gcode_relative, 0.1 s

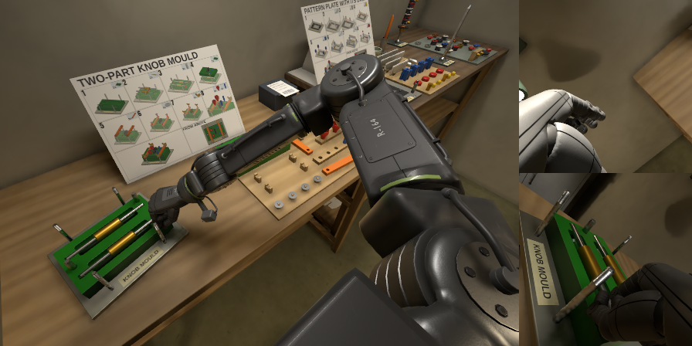R 505 -69 41, 14 23 -96, 49 83 27, 0, tips 29 55 86, 17 35 54, 5 33 54, -8 32 49, -19 32 46. L 478 343 344, 0 0 -100, -100 0 0, 81, tips 13 10 103, 18 -89 104, 3 -90 105, -11 -90 102, -24 -88 86. Base. Head -38 46. Camera 117 -49 538, 55 -43 -72, -62 -78 0

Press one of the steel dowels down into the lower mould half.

T1 G91 G1 X0.8 Y0.4 Z17.0 A0.0 B-0.1 C-1.5 S0.0
T2 G91 G1 X-0.5 Y-0.2 Z0.3
